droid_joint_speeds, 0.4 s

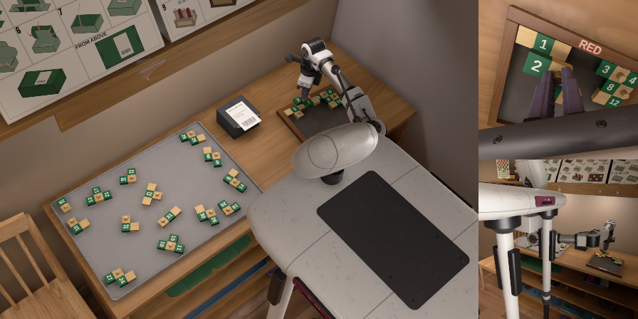R joints 85 95 -85 77 -85 96 -37, 654 -436 97, 0 1 -100, 49 -87 -1, 10. Torso joints 562. Base. Camera -222 616 1593, 44 -37 -82, -62 -78 3

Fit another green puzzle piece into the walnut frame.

[-0.13, -0.06, -0.08, -0.48, -0.08, -0.06, -0.45, 1.00, 0.000, 0.000, 0.000, 0.000]
